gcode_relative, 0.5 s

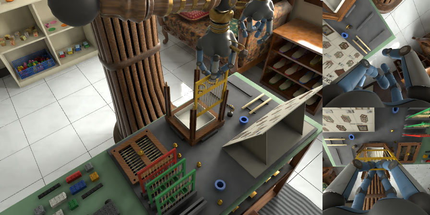R 571 2 386, 0 -3 -100, -71 -70 3, 8, tips 0 -15 178, 13 -2 178, -1 13 178, -13 1 178. L 460 363 342, 0 0 -100, -100 -9 0, 55, tips 0 37 179, -26 0 114, 0 -37 179, -35 0 179. Base. Camera 1054 -528 973, -58 35 -73, 58 81 -7

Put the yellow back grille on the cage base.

T1 G91 G1 X0.3 Y-0.1 Z-87.9 A0.0 B0.0 C0.0 S0.0
T2 G91 G1 X0.0 Y0.0 Z0.0 A0.0 B0.0 C0.0 S55.2
